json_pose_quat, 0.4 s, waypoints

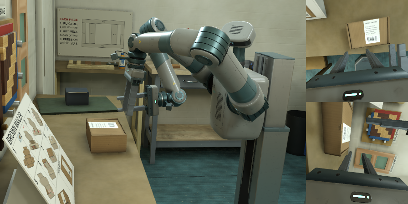R 574 40 139, 99 12 -10, 10 2 99, 40. L 554 201 161, 13 1 -99, 11 -99 1, 70. Base. Camera 674 1583 551, -15 -96 -25, -99 14 6
{"right": {"position": [0.574, 0.040, 0.139], "rotation": [0.443, 0.491, 0.558, 0.501], "gripper": 0.040}, "left": {"position": [0.554, 0.201, 0.161], "rotation": [0.001, -0.996, -0.057, -0.063], "gripper": 0.070}, "base": [0.000, 0.000, 0.000]}

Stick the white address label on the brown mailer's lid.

{"right": {"rotation": [0.443, 0.492, 0.557, 0.501]}, "left": {"position": [0.523, 0.257, 0.184], "rotation": [0.004, -0.994, -0.057, -0.090]}}
